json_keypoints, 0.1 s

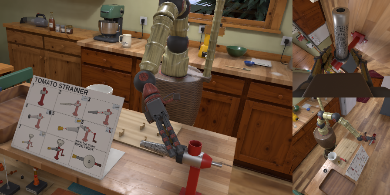R 824 240 164, 49 65 -57, -77 2 -64, 70. Base. Camera 1537 370 641, -87 -31 -39, -37 93 9
{"arm": {"points": [765.0, 161.3, 232.8, 858.7, 239.0, 192.7, 789.7, 240.4, 135.0]}, "base": [0.0, 0.0, 0.000]}

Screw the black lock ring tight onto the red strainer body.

{"arm": {"points": [748.1, 162.6, 213.8, 849.3, 240.0, 200.1, 798.7, 240.6, 125.6]}, "base": [-0.1, -0.1, 0.000]}
